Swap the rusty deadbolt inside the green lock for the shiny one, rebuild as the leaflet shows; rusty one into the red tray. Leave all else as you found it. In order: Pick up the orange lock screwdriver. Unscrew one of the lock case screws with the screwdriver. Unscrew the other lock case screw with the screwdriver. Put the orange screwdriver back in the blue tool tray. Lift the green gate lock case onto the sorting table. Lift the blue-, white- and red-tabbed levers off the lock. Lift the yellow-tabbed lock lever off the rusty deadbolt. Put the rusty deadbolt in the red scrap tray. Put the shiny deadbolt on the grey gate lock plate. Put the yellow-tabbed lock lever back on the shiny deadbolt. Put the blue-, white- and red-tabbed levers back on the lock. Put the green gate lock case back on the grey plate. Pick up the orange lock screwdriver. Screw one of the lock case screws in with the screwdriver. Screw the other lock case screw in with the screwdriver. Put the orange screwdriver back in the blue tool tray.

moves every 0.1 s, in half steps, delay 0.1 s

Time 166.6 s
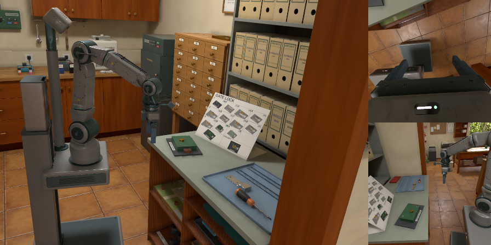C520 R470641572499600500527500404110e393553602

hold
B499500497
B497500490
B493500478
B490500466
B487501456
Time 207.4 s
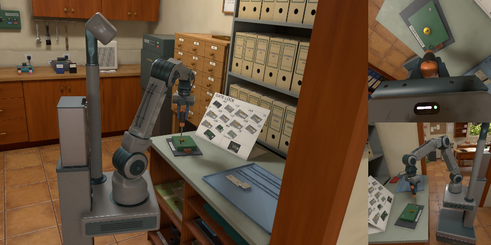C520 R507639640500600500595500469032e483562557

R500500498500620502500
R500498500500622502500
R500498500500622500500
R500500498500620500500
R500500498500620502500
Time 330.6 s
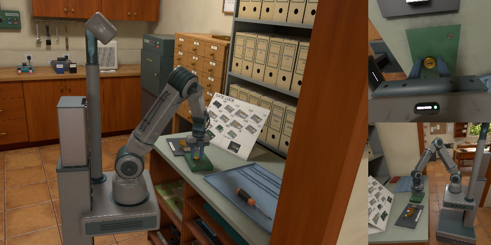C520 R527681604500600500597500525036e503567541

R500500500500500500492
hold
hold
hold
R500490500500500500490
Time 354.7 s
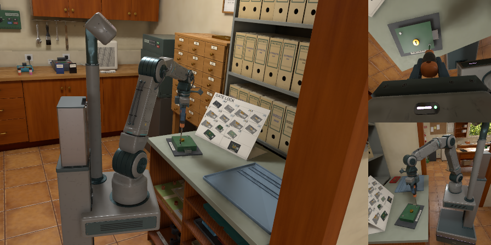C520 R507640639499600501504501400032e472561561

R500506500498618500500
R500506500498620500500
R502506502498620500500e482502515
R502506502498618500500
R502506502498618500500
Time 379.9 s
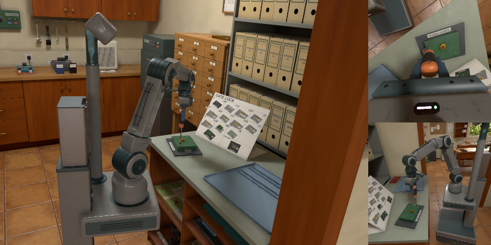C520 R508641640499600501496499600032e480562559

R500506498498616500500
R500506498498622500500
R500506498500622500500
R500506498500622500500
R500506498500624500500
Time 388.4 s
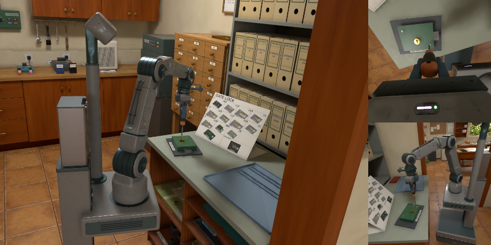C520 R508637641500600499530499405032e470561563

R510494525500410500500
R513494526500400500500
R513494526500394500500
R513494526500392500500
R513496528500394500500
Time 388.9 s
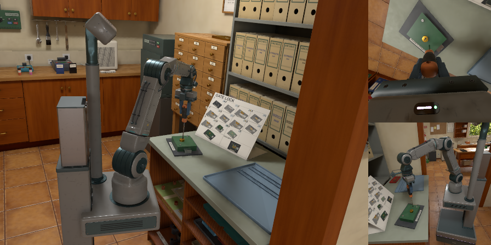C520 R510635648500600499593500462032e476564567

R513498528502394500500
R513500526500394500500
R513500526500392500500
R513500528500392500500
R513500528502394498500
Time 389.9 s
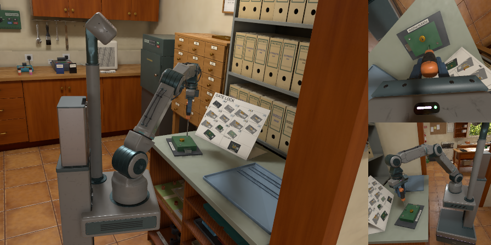C520 R517636662500600499499501600032e491576578

R512504524500406500500
R510504521500420500500
R507504515500438500500
R504502510502460500500
R501500504502476500500
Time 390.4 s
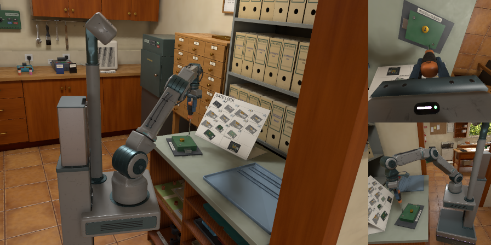C520 R520637668500600499433500574032e497583584

hold
hold
R500498500
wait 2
R493500507
R487502517
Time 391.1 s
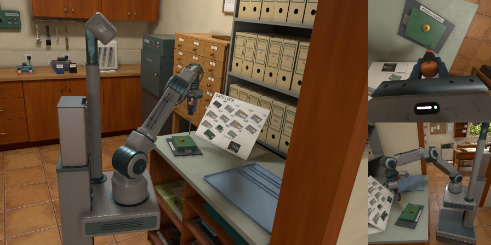C520 R520637669500600500428500569032e497584584

R487508517
R493512509
R496514503
R498512500
hold
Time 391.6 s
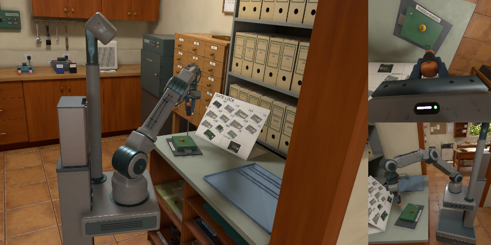C520 R518639671500600500428500569032e497586586

R502502500500498500500
hold
R500502500500500500500
R500502500500508500500
R502504500500548500500
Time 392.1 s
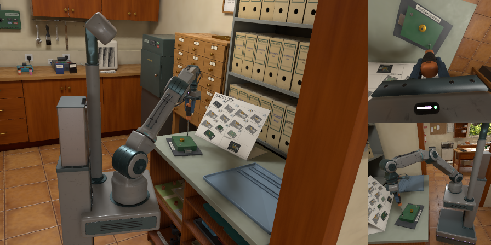C520 R518640671500600500428500569032e497586586

R502506500500592500500
R502506500500614500500
R502506498498618500500
R504506497498618500500
R502506498500618500500
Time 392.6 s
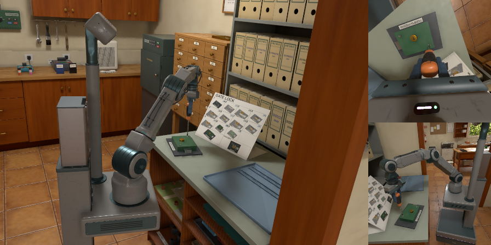C520 R518640671500600500506500600032e494584587

R501506496500618498500
R502506498498618498500
R502506498498618500500
R499506496498618500500
R499506496500620498500
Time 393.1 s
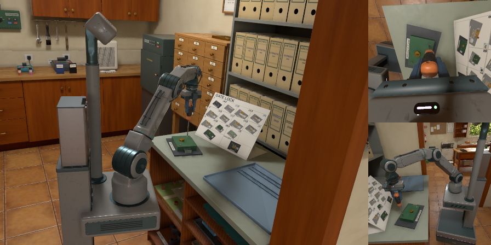C520 R518640670499600500590501543032e489582588

R498506498498620498500
R500506498498618500500
R500506498498618500500
R498506498498618500500e471498511
R498506500498618498500
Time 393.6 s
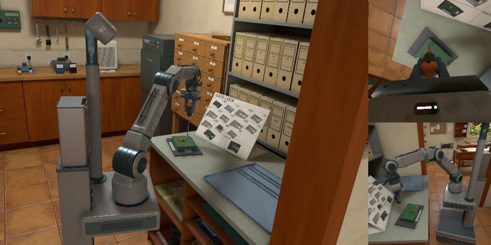C520 R517640670499600501580501441032e484581589

R496506501498620498500
R498506500498620500500
R500506500498618500500
R498506500498618500500
R500506502498618500500
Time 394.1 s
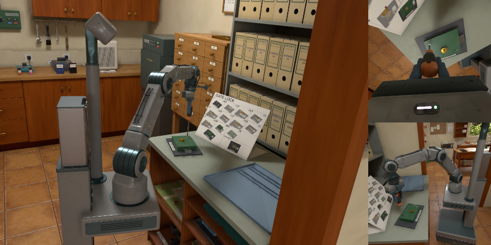C520 R517640670500600500486500401032e478581591

R500506502498618500500
R500506502498618500500
R500506502500620500500
R502506502500620500500
R502506502500610500500
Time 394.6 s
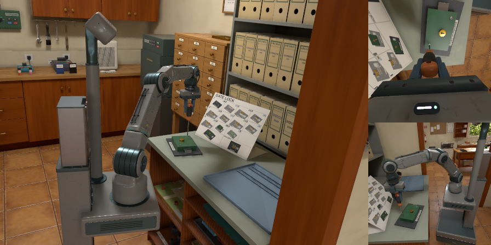C520 R517640671500600500406500466032e474582594

R502506502500570500500
R500506500500528500500
hold
hold
R500498500
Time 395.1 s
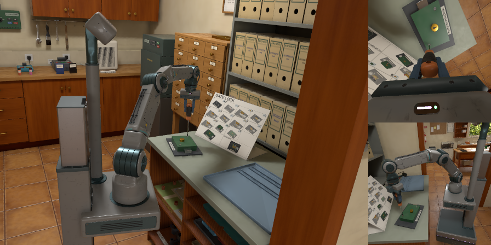C520 R517640671500600500400500507032e472583596

R500492500498492500500
R500490498500452500500
R499492496500406500500
R499498496500384500500
R498500498500380500500
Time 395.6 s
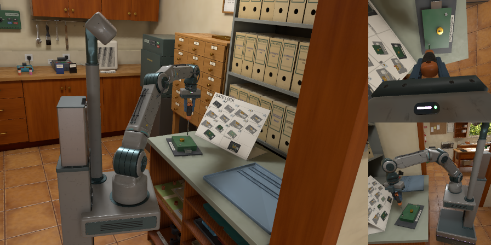C520 R517639671500600500407500462032e473583595

R497498496500380500500
R499498496500380500500
R501500496498380500500
R501498496498380500500
R501498496500380500500
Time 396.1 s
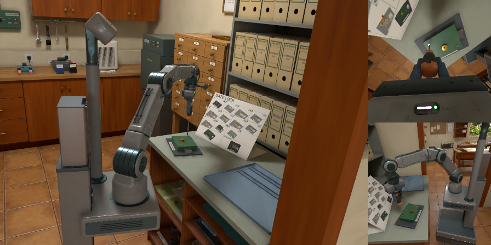C520 R517639670500600499492499400032e478581592

R504498497500380500500
R504500497500380500500
R504500499500380500500
R504500499500380500500
R504498499500380500500
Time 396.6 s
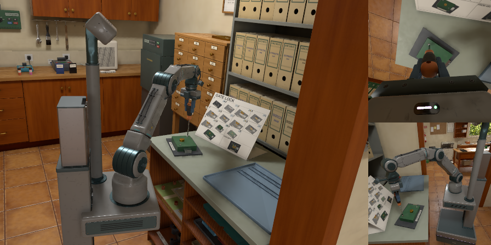C520 R518639670500600500586500448032e483581589

R502500500500380500500
R502500502500380500500
R502500502500378500500
R502500502500378500500
R500498502500380500500
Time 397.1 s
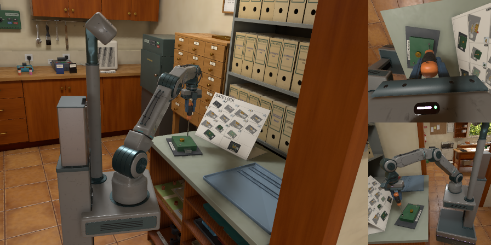C520 R518639670500600500584500554032e488582588

R501498504500380500500
R499500504500380500500
R498502502502388500500
R498506500502428500500
R500512500500482500500
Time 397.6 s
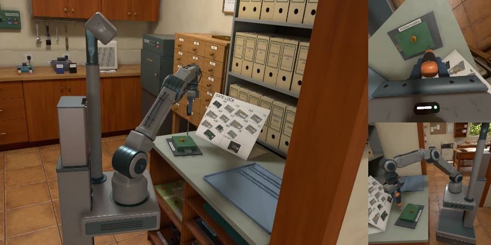C520 R518639671500600500496500600032e493584587

R500510498500546500500
R502506498500594500500
R502506498500616500500e475492506
R502506498498622500500
R500506498498622498500
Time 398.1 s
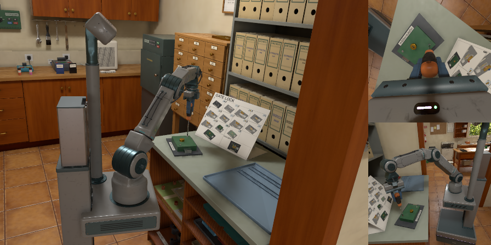C520 R518640671499600500554500584032e491583587

R499506496498622498500
R499506496500624498500
R499506496498624500500
R500506498498624500500
R498506498498622500500
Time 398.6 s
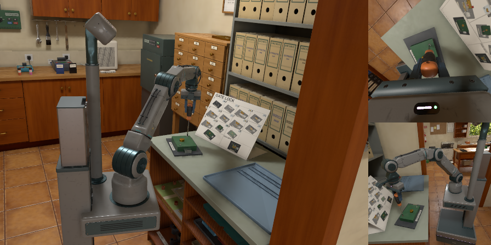C520 R518640670499600501599501489032e485581588

R498506498498622498500
R498506500498624500500
R498506500498624500500
R498506500498624500500
R498506500498622500500
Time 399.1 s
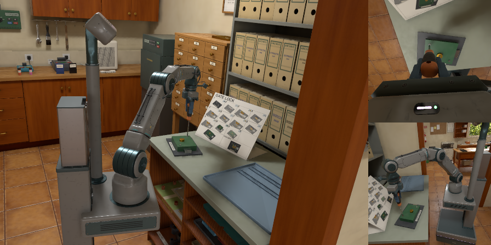C520 R517640670500600501534501406032e480581590

R498506502498622500500
R498506502498624500500
R500506502498624500500
R500506502498622500500
R500506502498622500500
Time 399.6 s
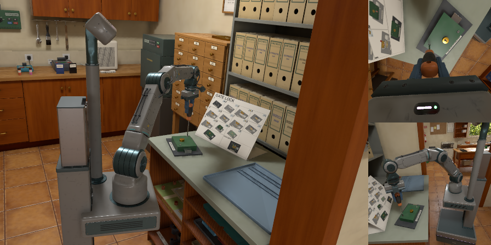C520 R517640671500600500431500428032e476582593

R500506502500624500500
R502506502500616500500
R502506502500574500500
hold
R500506500500506500500
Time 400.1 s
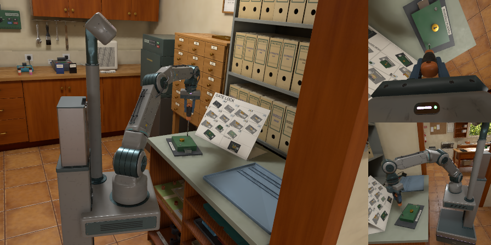C520 R517640671500600500400500506032e472584596

hold
R500504500
R500498500
R500492500500494500500
R498490498500452500500
R498492498500408500500
R499498496500384500500
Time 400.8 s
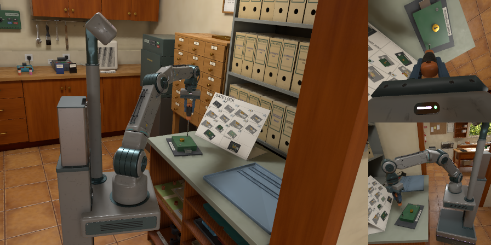C520 R517639671500600500400500493032e473583595

R499500496500380500500
R499498496500380500500
R499498496500380500500
R501500496500380500500
R501498496500380500500e511496492
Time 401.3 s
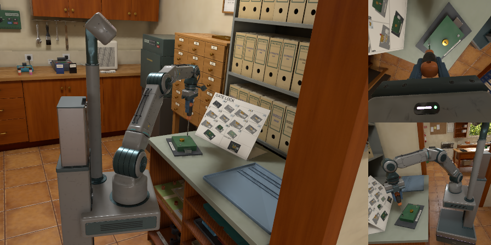C520 R517639671500600500460500408032e477582592

R502498498500380500500
R502500498500380500500
R504500497500380500500
R504498497500378500500
R502500500500378500500
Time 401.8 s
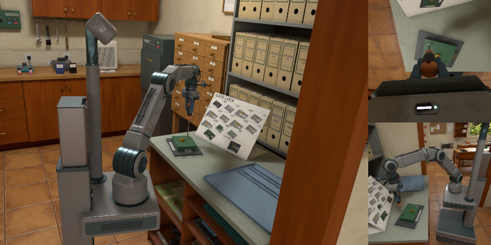C520 R517639670500600500564500423032e481581590

R504500499500380498500
R504498501500380498500
R502498502500380500500
R502500502500380500500
R502500502500380500500
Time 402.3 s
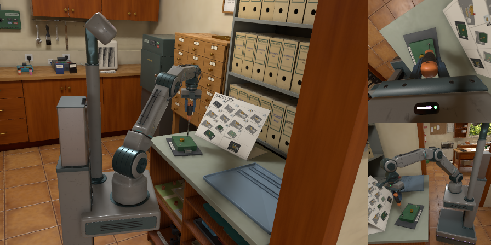C520 R518639670500600500597500523032e486582588

R500500502500380500500
R499500504500380500500
R500498502500380500500
R498500502500386500500
R500508500500428500500
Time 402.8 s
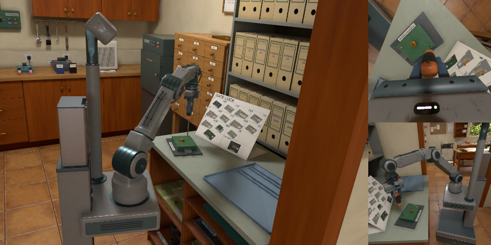C520 R518639671500600499523501597032e491584588

R500512500502482500500
R502510498500546500500
R502506498500594500500
R502506498498616498500
R502506498498622498500
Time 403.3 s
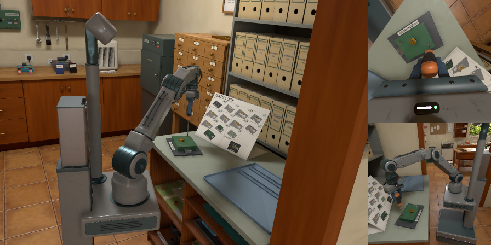C520 R518640671499600500525500597032e492583587

R502506498498622500500
R499506496500622498500
R497506496500622498500
R500506498498622498500
R500506498498622500500
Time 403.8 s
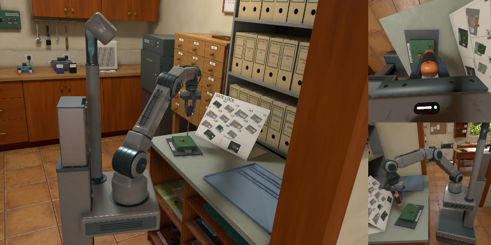C520 R518640670500600501598500522032e487581588

R498506498498624500500
R498506498498624498500
R498506500498622500500
R498506500498622500500
R498506500498622500500
